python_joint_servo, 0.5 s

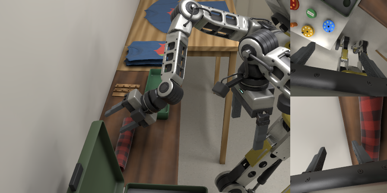R joints 114 4 -127 88 -121 70 24, 603 -59 99, 78 -27 -57, -54 19 -82, 64. L joints 128 60 -89 113 123 -113 60, 325 254 260, 0 0 -100, 0 -100 0, 110. Torso joints 291. Camera 668 869 808, -14 -82 -56, -98 20 -4
right.servo_j([1.989, 0.078, -2.215, 1.535, -2.117, 1.228, 0.424])
right.gripper.move(0.064)
left.servo_j([2.239, 1.055, -1.554, 1.976, 2.142, -1.967, 1.041])
left.gripper.move(0.110)
torso.move(0.291)

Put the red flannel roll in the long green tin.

right.servo_j([1.945, 0.147, -2.065, 1.392, -1.730, 1.208, 0.051])
